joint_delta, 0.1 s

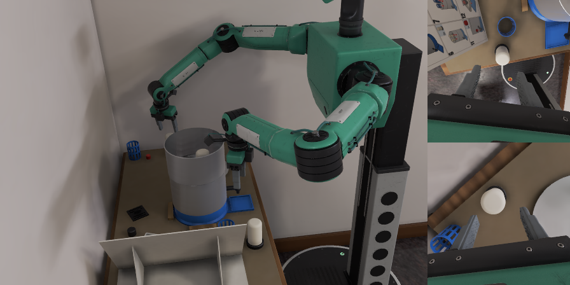R joints 88 35 -124 57 -79 69 -41, 706 -424 166, -11 -17 -98, -88 48 1, 68. L joints 95 55 -105 125 -94 79 -132, 465 230 308, 0 0 -100, -38 -93 0, 58. Torso joints 813. Base. Camera 600 1412 1150, -5 -86 -51, -99 9 -6

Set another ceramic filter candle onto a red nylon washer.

R478492501472490482458500 B500500500
